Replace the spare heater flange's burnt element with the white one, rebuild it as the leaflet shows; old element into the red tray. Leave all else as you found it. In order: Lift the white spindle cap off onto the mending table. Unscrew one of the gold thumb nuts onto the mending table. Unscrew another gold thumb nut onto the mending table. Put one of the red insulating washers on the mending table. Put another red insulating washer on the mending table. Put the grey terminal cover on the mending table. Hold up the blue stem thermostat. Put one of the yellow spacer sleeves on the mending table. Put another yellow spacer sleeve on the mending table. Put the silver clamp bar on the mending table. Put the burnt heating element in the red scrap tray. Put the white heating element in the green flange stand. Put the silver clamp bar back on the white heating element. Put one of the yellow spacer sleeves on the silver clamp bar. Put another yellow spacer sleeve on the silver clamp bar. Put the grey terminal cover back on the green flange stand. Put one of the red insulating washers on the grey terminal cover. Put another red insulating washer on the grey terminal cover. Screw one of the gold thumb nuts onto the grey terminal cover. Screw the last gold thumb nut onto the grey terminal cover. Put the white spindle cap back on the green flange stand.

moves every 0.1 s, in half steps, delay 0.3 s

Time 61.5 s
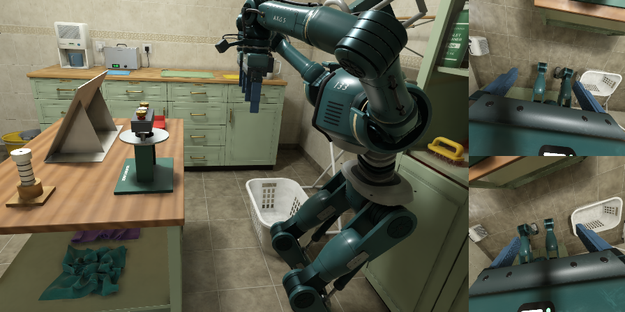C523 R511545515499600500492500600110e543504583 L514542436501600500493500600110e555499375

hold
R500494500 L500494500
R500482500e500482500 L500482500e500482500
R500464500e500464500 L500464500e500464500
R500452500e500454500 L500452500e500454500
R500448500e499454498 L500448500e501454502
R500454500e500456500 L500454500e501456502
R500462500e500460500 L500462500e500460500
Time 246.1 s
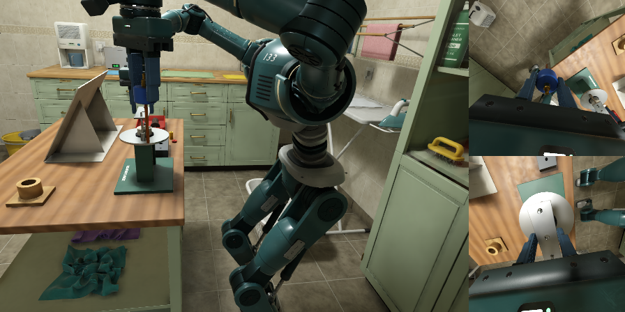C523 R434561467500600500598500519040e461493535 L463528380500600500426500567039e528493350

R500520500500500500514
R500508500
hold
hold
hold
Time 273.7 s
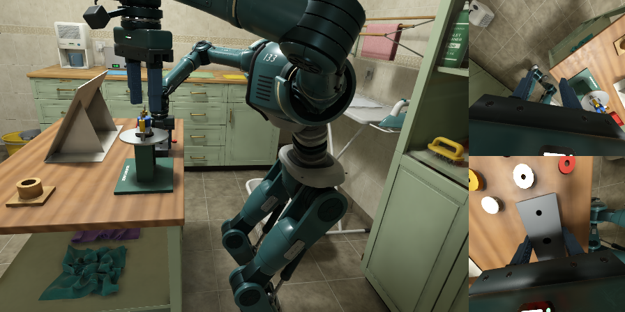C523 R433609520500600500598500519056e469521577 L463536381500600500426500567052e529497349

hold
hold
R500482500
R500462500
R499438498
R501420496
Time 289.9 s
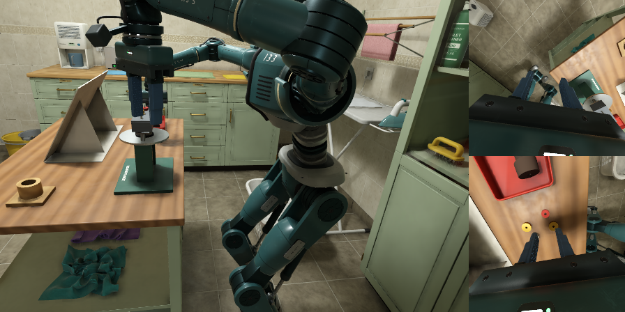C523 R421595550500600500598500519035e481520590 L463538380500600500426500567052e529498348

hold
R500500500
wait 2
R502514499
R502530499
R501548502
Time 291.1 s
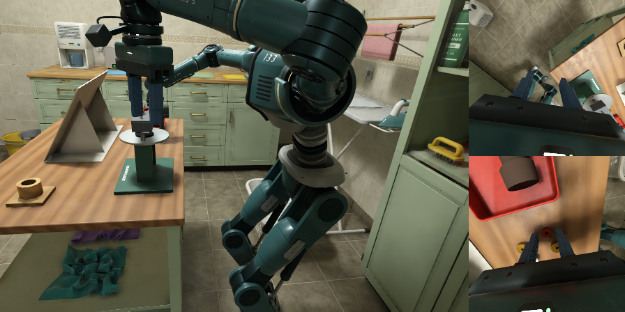C523 R421611552500600500598500519035e479526588 L463538380500600500426500567052e529498348

hold
R500504500499500498466
hold
hold
hold
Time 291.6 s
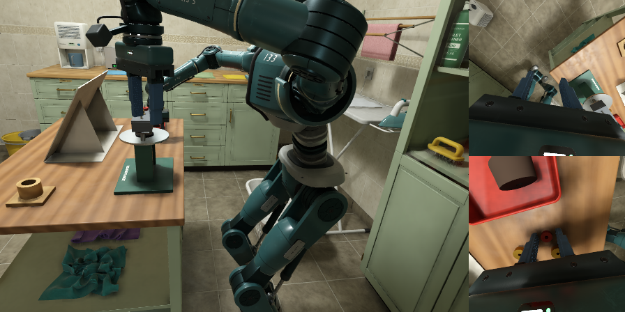C523 R420612552500600500598500519032e479526588 L463538380500600500426500567052e529498348

hold
hold
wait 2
R504490501
R506470498
R501440491e508474506
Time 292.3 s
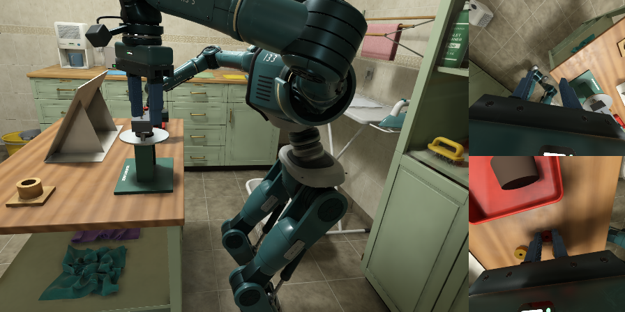C523 R420612552499600500598501519021e479526588 L463538380500600500426500567052e529498348

R503418482e508464506
R504406467
R507408456
R507410443
R510420434
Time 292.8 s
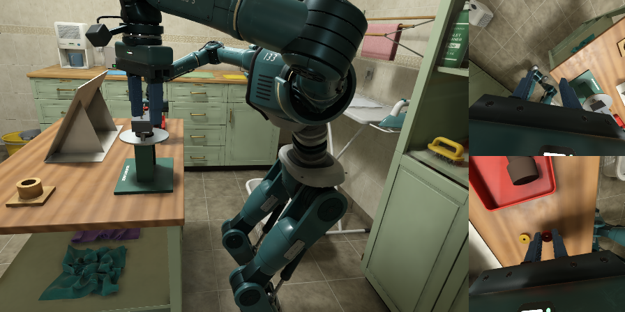C523 R421596549500600500598500519021e481520590 L463539380500600500426500567052e529498348

R512424425
R512430420
R511434417e471464461
R512438414e468462453
R514444412e470466451
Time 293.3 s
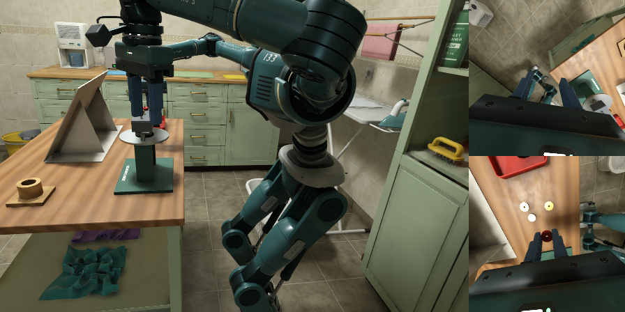C523 R424574530500600500598500519021e476512584 L463538380500600500426500567052e529498348

R515450409e467470443
R514454407e468472439
R514456405e470470434
R516460405
R515464403
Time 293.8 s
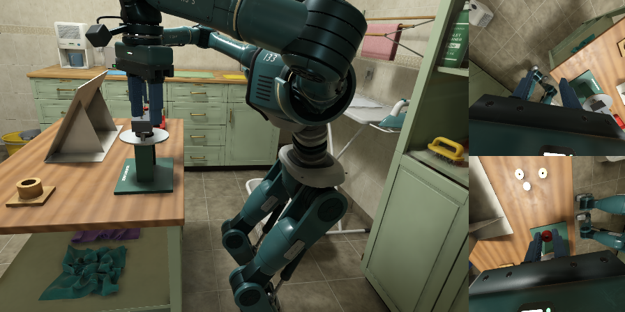C523 R428559506500600500598500519021e468503570 L463538380500600500426500567052e529498348

R514468401
R516472398501498502500
R516478398
R516486398e490486411
R516498405e493492414
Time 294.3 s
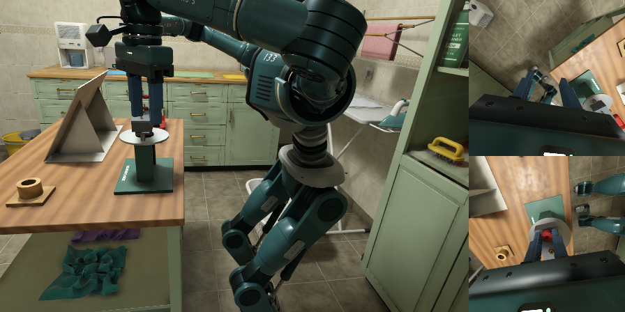C523 R433549479500600500598500519021e461497548 L463538381500600500426500567052e529498348

R512508414e496500423
R508516445
R504520473
R501514491
hold
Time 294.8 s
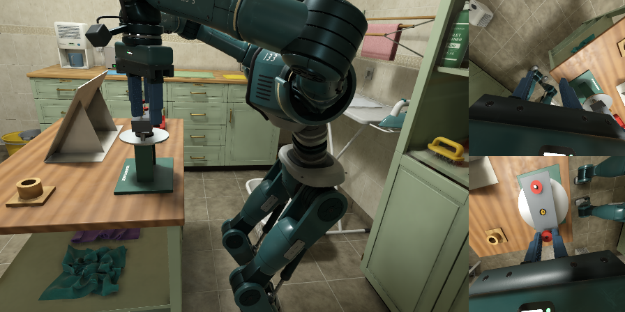C523 R437549456500600501598500520021e460495527 L463538380500600500426500567052e529498348

hold
hold
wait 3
R500510500
R498518501
R498520501
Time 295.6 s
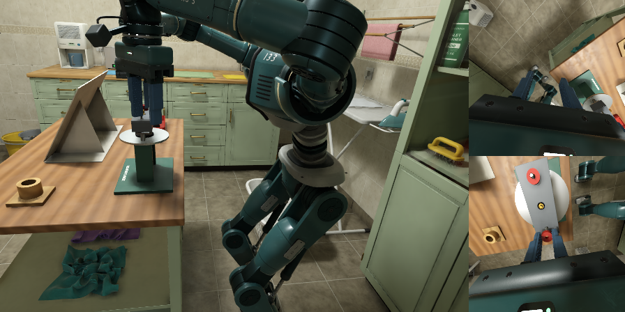C523 R437551455500600500598500520021e459496526 L463538380500600500426500567052e529498348

R498518501
R500510500
hold
hold
R500510500
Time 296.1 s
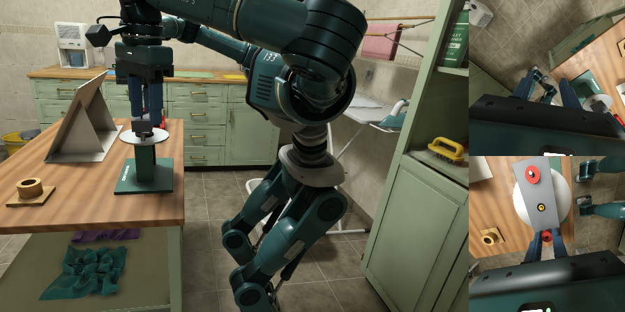C523 R437555455500600500598500520021e459498527 L463538380500600500426500567052e529498348

R500518500
R501520502
R500516500500500500514
R500510500
hold
hold
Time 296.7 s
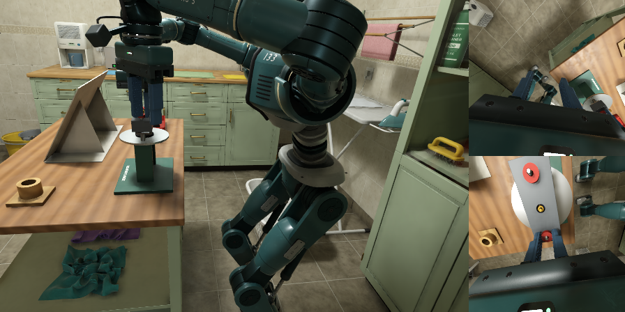C523 R437559455500600500598500520021e458500527 L463538380500600500426500567052e529498348

hold
hold
R500488500500500500506
R499472503
R498456513
R497454530
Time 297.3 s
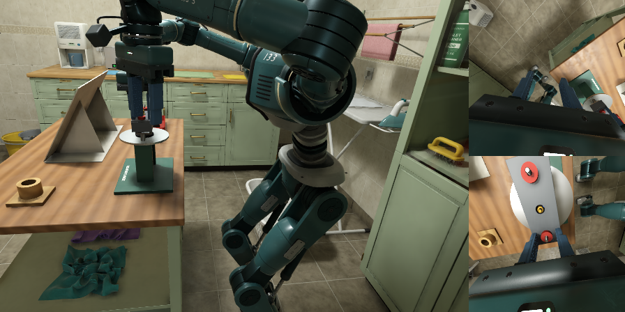C523 R437559455500600500598500520038e458500527 L463538380500600500426500567052e529498348

R494466559
R490486581
R489508596
R488522600e513508588
R487532599e517514585
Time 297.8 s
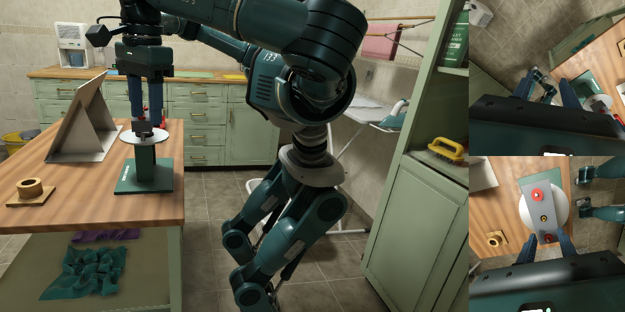C523 R435550466499600500598501520041e460496538 L463538380500600500426500567052e529498348

R489538596e518522582
R489544596e521526577
R488546594499502498500e524528574
R491550589e526530567
R491552589
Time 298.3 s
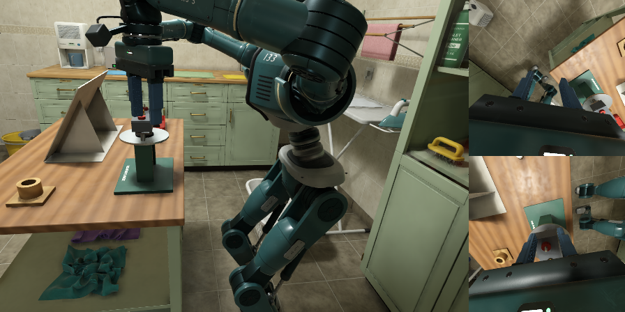C523 R432559493499600500598501520041e464501561 L463538380500600500426500567052e529498348

R489556590
R490556587
R491560585
R491562583
R490566581
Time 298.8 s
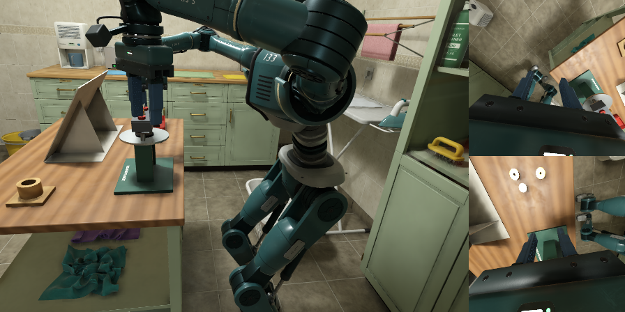C523 R429573517500600499598500519041e472510579 L463538380500600500426500567052e529498348

R491568576e526520529
R491570570e519520521
R493566557
R497556537
R497538518
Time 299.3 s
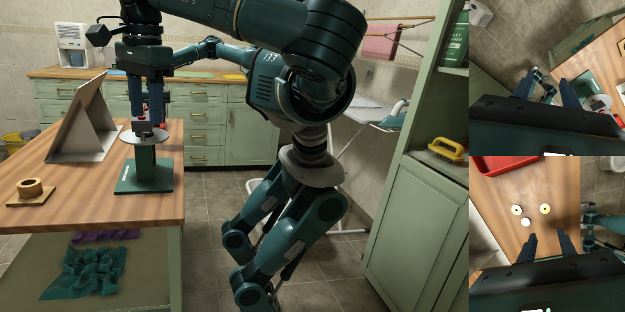C523 R426591539500600499598500519041e479517588 L463538381500600500426500567052e529498348

R499518504
R500506500
hold
hold
hold
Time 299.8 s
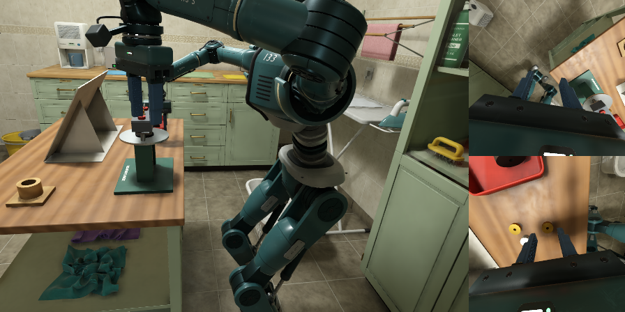C523 R425600544500600500598500519041e480521589 L463538380500600500426500567052e529498348

hold
hold
R499500498
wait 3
R502514499
R502530499
R504548499
R504554499
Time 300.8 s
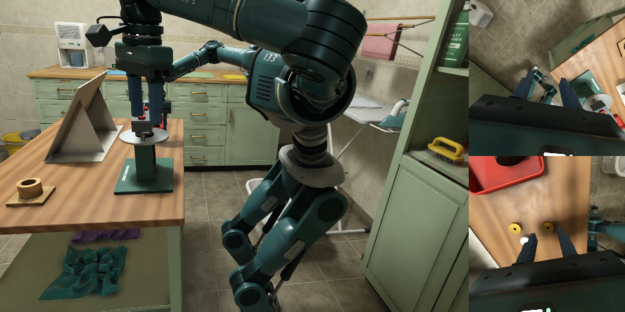C523 R425600543500600500598500519041e480521589 L463538380500600500426500567052e529498348

R503544501
R500528500
hold
R502504499
R502504499500500500460
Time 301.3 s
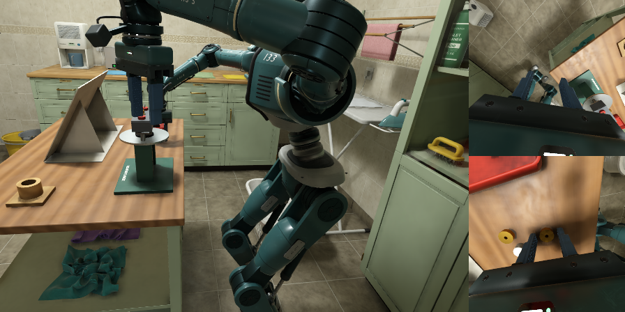C523 R426612543500600500598500519041e478525587 L463538380500600500426500567052e529498348

hold
hold
hold
hold
hold
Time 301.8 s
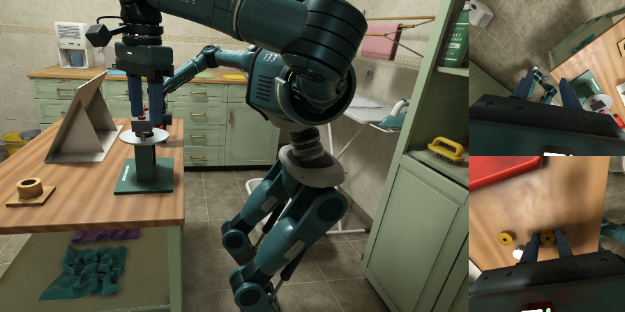C523 R425612543499600500598501519027e478525587 L463538380500600500426500567052e529498348

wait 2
R503488501
R503470501
R499438496
R501412489
R502400479e508460504
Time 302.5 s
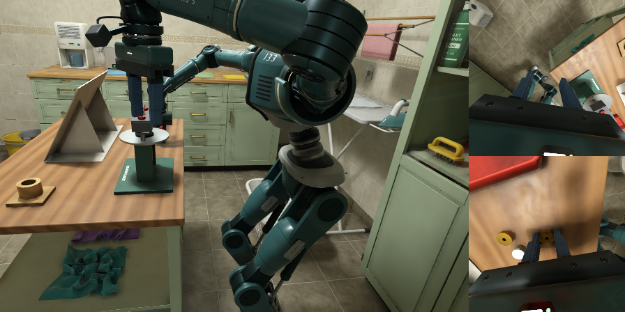C523 R426611543500600500598500519027e479524588 L463538380500600500426500567052e529498348

R502402468
R502404455
R503410444
R504416434
R505424425
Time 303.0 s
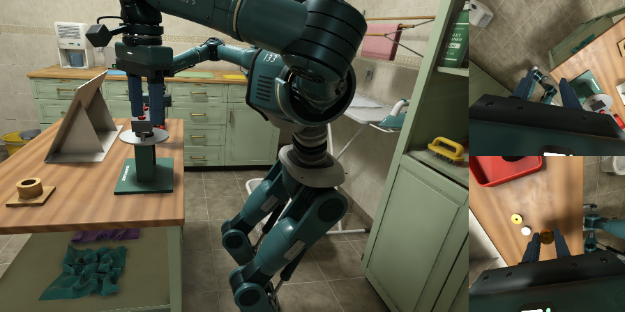C523 R426587538500600500598500519027e480516588 L463538380500600500426500567052e529498348

R507432418
R507438416e466460448
R507444410
R508450407
R507456405
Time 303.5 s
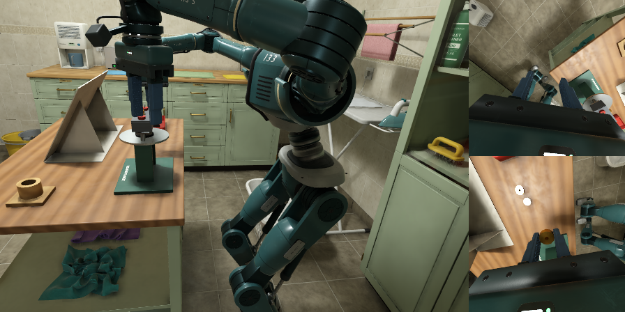C523 R428566518500600500598500519027e472506577 L463538381500600500426500567052e529498348

R508460401
R509468403e474472420
R506476408
R506488433
R503498457500498500500
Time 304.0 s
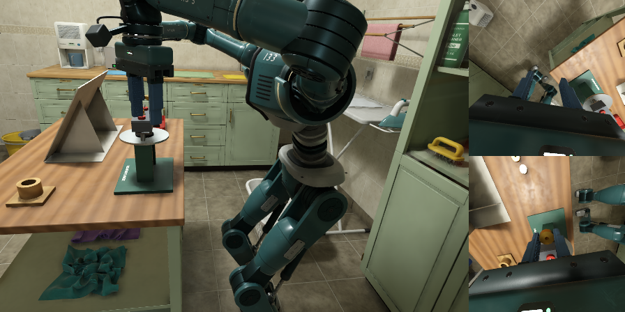C523 R431553492500600500598500519027e463498557 L463538381500600500426500567052e529498348

R502500480
hold
R500500500
hold
hold
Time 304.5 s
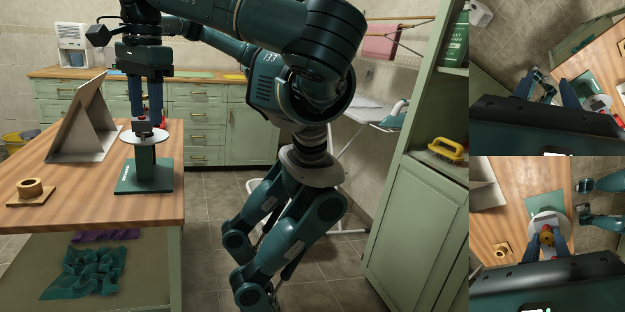C523 R432551479500600500598500520027e461497548 L463538380500600500426500567052e529498348

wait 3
R500508500
R500518500
R500520500
R500516500
R500510500
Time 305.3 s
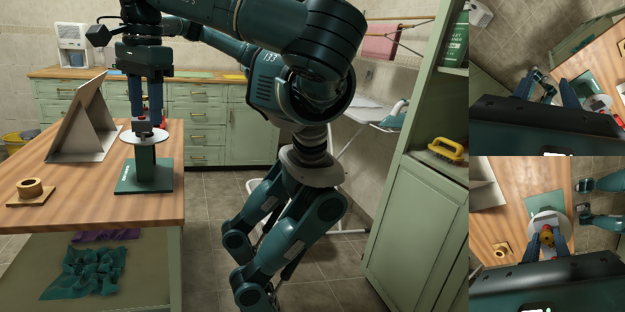C523 R432553479500600500598500520027e461498548 L463538380500600500426500567052e529498348

hold
hold
hold
R500504500
R500508500500508500500
R500506500500548500500
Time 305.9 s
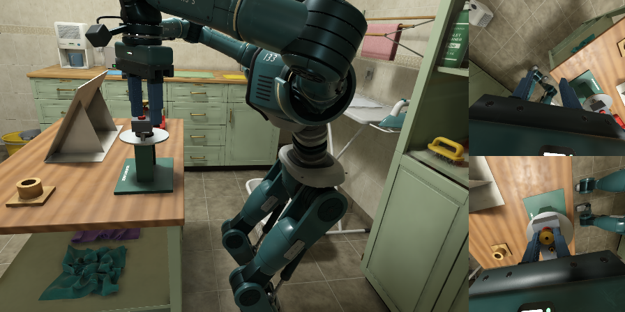C523 R432555479500600500598500520027e460499548 L463538380500600500426500567052e529498348

R498502501500588500500
R498502501502608499500e507480496
R498502501502612499500
R498502501502612499500
R499502503503612501500
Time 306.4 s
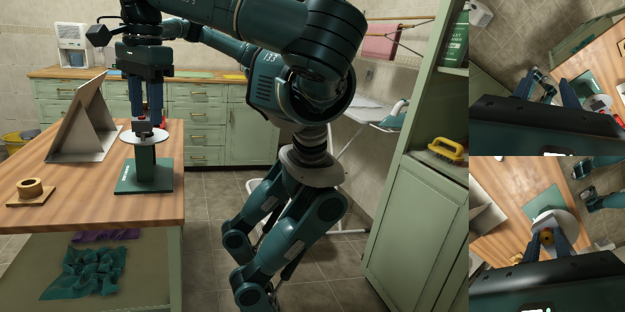C523 R432556479500600500594500466027e461497548 L463538380500600500426500567052e529498348

R499502503503610501500
R499502503502612499500e510476493
R499502503502612499500
R499502504504612501500
R499502504504612499500
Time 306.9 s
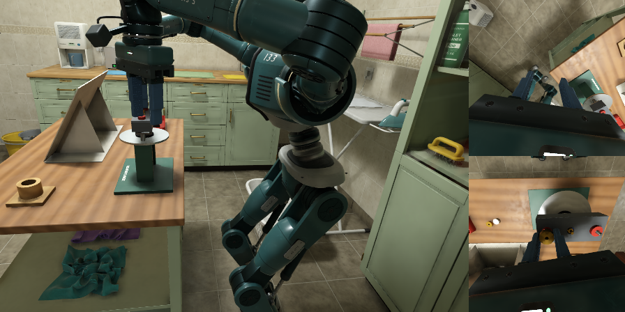C523 R432556479500600499518499402027e463492547 L463538380500600500426500567052e529498348

R499502504504610499500
R501502504504610499500e512472486
R501502504504612499500
R501502504504612499500
R501502504504612499500
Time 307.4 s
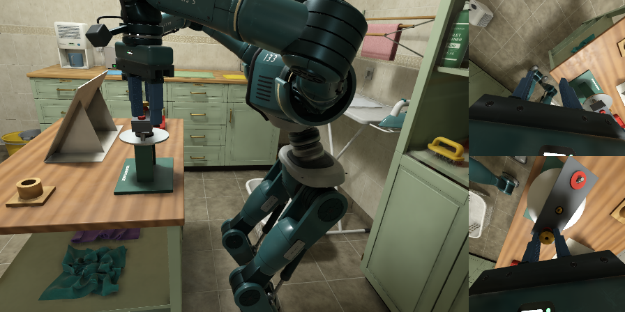C523 R432556479500600499424499435027e466485545 L463538380500600500426500567052e529498348

R503502503504612499500
R503502503502604499510e524462469
R503502503502566499508
R500498500
hold
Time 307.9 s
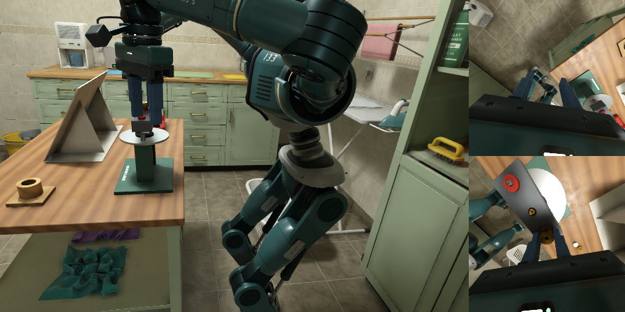C523 R432557479500600500405500531033e471477539 L463538380500600500426500567052e529498348

R500500500499490498500
R500500500499450498500
R498500501500406500500e488518514
R498502501498384501500
R499500498498382501500
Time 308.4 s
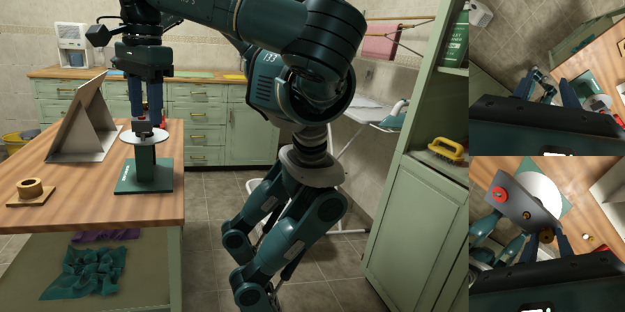C523 R432557479500600500404500527035e471477539 L463538380500600500426500567052e529498348

R500500500500382500500
R498500501500382500500
R497500499498380501500
R499500498497378499500e488524510
R499502498500380500500
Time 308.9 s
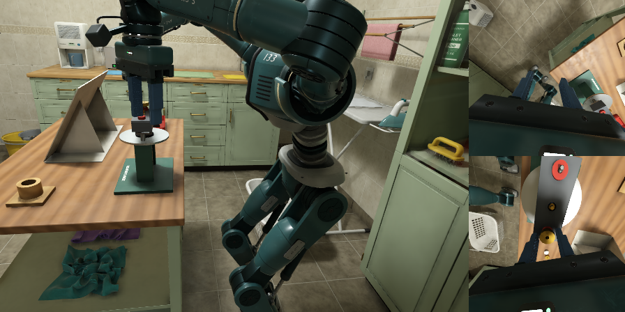C523 R432557479500600500432500426035e466485544 L463538380500600500426500567052e529498348

R499502498500380500500
R499500498498380501500
R500500500498382501500
R502500499500380500500e493518504
R502500499499378498500
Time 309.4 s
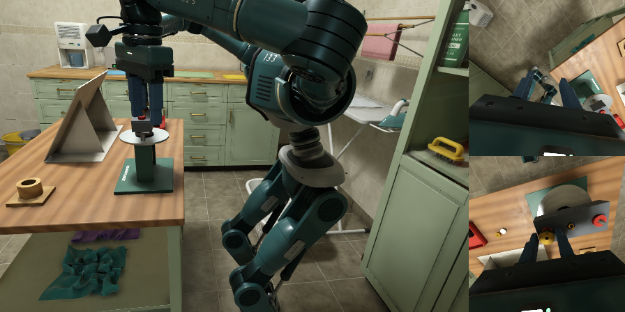C523 R431557479500600500537500407035e463492547 L463538380500600500426500567052e529498348

R501500497499380498500
R500500500498380501500e493516504
R500500500498380501500
R502500499499380498500
R502502499500380500500
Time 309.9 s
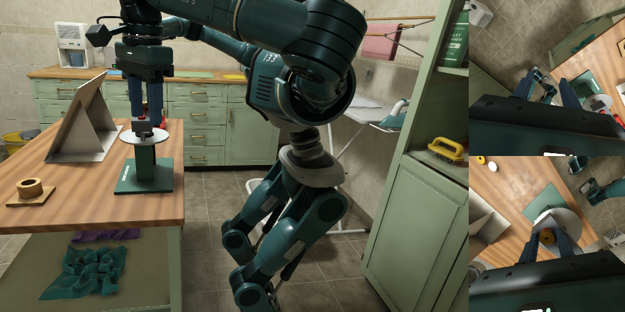C523 R432557479500600500600500493035e461497548 L463538380500600500426500567052e529498348

R502500499498380501500e497514503
R503500501497380499500
R503500501499382498500
R501500502500380500500
R499500503500380500500e496512499
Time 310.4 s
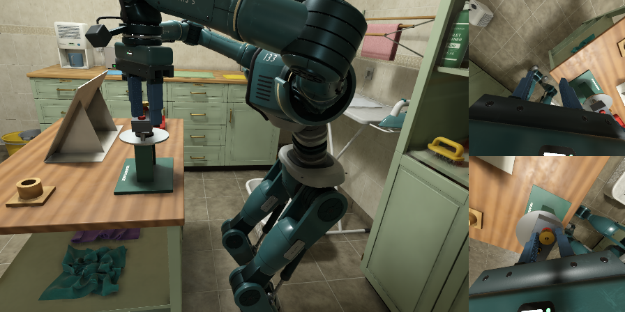C523 R432557479500600500550500587035e460502549 L463538380500600500426500567052e529498348

R501500502500378500500
R500500500498388501465
R500502500499430498500
R500500500500474500500
R500500500
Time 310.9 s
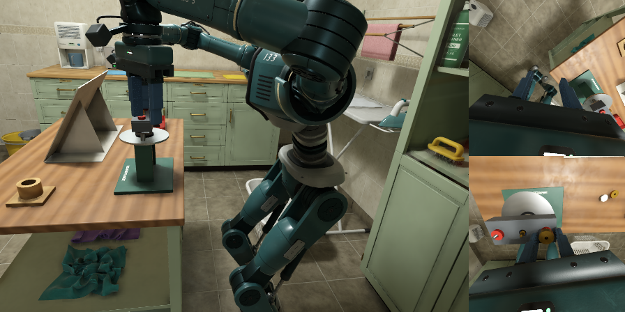C523 R432557479500600500446500584034e459506550 L463538380500600500426500567052e529498348

R500500500500508500500
R500500500500550500500e501490497
R499500498500596500500
R499500498502616499500
R497500499502620499500e504480494
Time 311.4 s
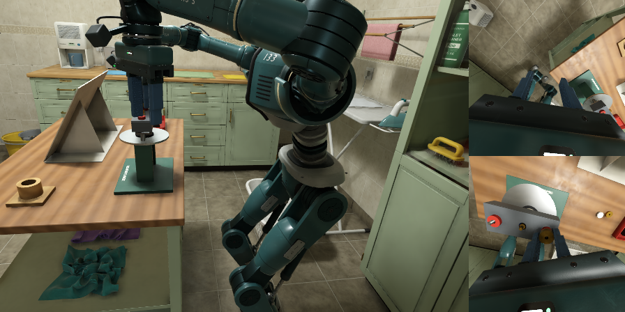C523 R432557479500600500449500586027e459506550 L463538380500600500426500567052e529498348

R497500499503620501500
R498500501503620501500
R498500501503622501500
R496500501502622499500
R496500501502620499500e506478494
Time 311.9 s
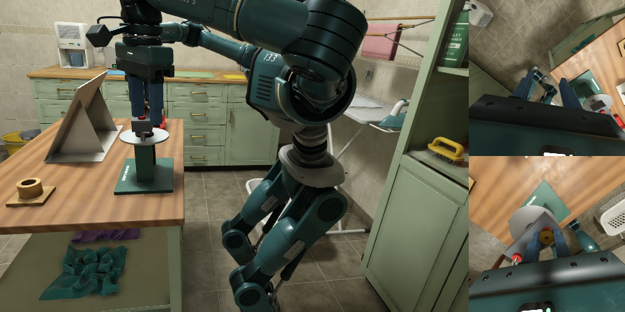C523 R432557479500600499553501585027e460502549 L463538380500600500426500567052e529498348

R497500503502620499500
R497500503504620499500
R497500505504620499500
R499500504502618499500e508476493
R499500504502620499500
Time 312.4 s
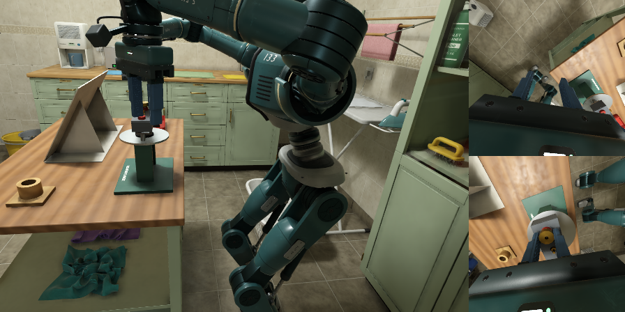C523 R432557478500600499599500488027e461497548 L463538380500600500426500567052e529498348

R499500504502620499500
R499500504502620499500
R502500506502618499500
R501500504502620499500e512472490
R503500503503618497500
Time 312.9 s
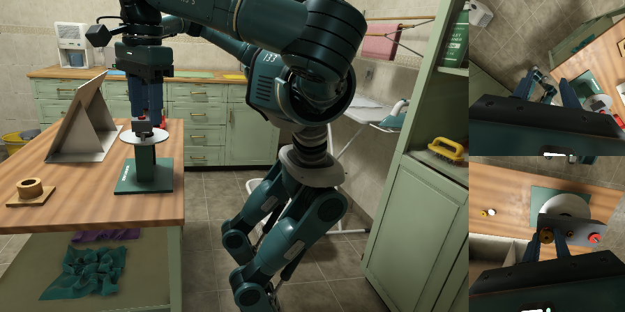C523 R431557479499600499533499406027e463492547 L463538380500600500426500567052e529498348

R503500503501620497500
R503500503502620499500
R503500503504618499500e515468481
R503500501504618499500
R504500501502620499500
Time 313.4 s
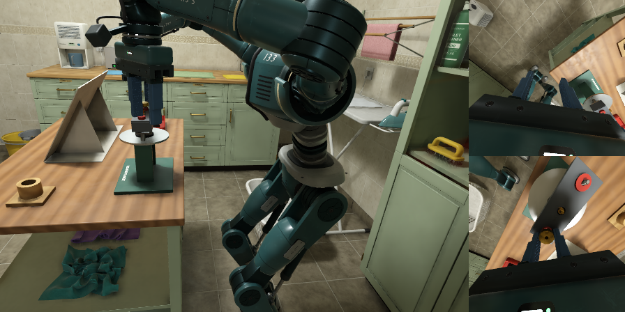C523 R431557479499600499429499429027e466485544 L463538380500600500426500567052e529498348

R504500501502620499500
R502500499501612497500e519470473
R502500499501570497500
hold
R500500500500504500500
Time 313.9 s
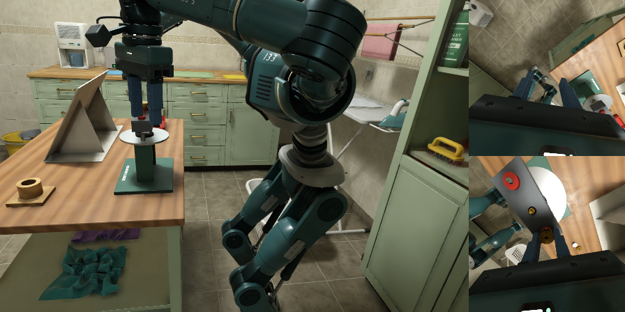C523 R432557479499600500405500531027e471476539 L463538380500600500426500567052e529498348

hold
hold
R500500500500500500510
R500500500500500500508
hold
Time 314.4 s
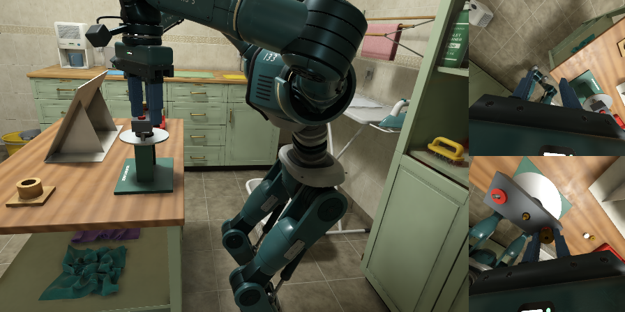C523 R432557479500600500409500541027e472475537 L463538380500600500426500567052e529498348

hold
R500500500500490500500
R500500500500450500500
R498500501499406498500
R498500501497384499500
